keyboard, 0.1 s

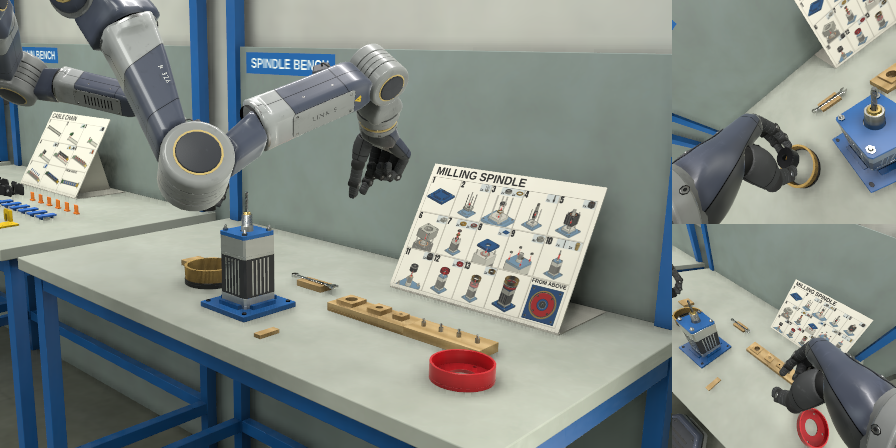R 41 231 1285, -30 94 17, 49 0 87, 9, tips 15 30 124, 15 65 126, 6 43 74, -10 40 66, -21 39 60. L -269 332 1666, 0 100 0, -70 0 -72, 24, tips 15 -26 124, 23 -65 125, 6 -66 125, -10 -43 56, -22 -42 51. Base. Camera 1382, 0 22 98, 100 -1 0

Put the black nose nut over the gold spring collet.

L> d13 r14 s14 x15
